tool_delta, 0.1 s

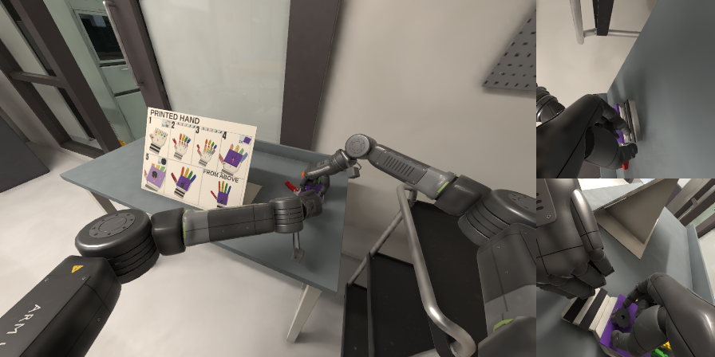R 170 436 474, 0 100 -1, -95 1 31, 24, tips 14 20 124, 15 74 125, 7 44 70, -10 41 61, -22 40 56. L 121 447 408, -16 69 70, -97 1 -23, 5, tips 15 -32 125, 15 -61 126, 6 -44 74, -10 -40 66, -21 -40 60. Base. Head -14 32. Camera 471, 2 62 78, 100 -3 0

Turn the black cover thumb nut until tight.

R501500501500500449499t501501500i500500500m499500503r500500502l500500502 L503501503499501501501t501500500i501500500m500500500r500500500l500500500 B500500500
